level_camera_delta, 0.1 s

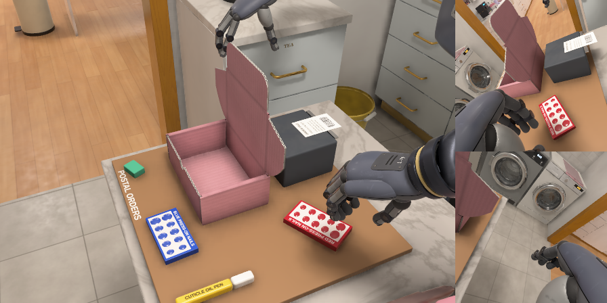R 39 427 889, 0 100 0, -98 0 -17, 96, tips 15 -12 123, 21 106 124, 4 106 125, -13 107 122, -28 104 102. L 184 447 416, 1 99 11, 78 6 -63, 25, tips 16 -28 123, 21 -67 125, 4 -69 125, -12 -71 122, -28 -73 109. Base. Camera 574, -1 63 78, 100 2 0

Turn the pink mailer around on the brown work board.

R500500500 L491504490501518500507t499505501i500497501m500499501r500499500l500500500
